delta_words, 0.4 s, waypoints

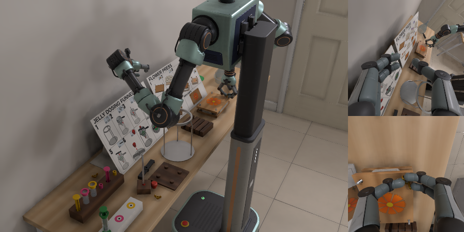R 326 1178 1965, 0 100 0, 87 0 -49, 5, tips 0 -11 128, 12 5 129, -12 16 130. L -148 841 1628, 35 59 73, 93 -34 -17, 25, tips 0 22 145, 12 -20 146, -12 -21 146. Base. Camera 1229, 0 56 83, 100 -1 0

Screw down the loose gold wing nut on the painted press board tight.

R right 1 cw 51 close 5t500507496i500495498m500493497 L right 0 open 1t500500500m500500500 B500500500
